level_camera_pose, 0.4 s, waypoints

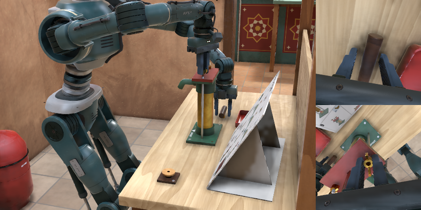R 146 403 1342, 0 100 0, -76 0 -65, 16. L 257 661 1563, 0 100 -1, 96 0 -30, 42. Base. Camera 681, -1 37 93, 100 3 0
R537601585500600500424500435016 L564665641500600499596500470042 B500500500

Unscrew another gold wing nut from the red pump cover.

R526598580501600500418501443007 L564643640500600499596499470040
